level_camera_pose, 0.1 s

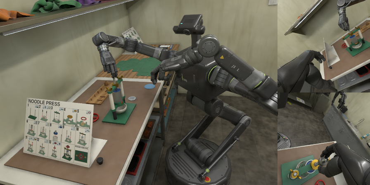R -199 441 1061, 0 100 1, 42 1 -91, 26, tips 15 27 125, 24 68 125, 6 68 126, -9 40 66, -21 39 59. L 72 352 701, -29 96 7, 93 30 -24, 66, tips 15 -6 124, 24 -87 125, 7 -88 125, -10 -41 66, -21 -39 60. Base. Camera 736, -5 48 88, 99 10 0
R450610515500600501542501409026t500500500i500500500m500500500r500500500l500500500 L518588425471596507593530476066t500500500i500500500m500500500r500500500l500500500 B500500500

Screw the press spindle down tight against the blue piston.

R450610515501600500562499421010t500501500i500495500m500494500r500500501
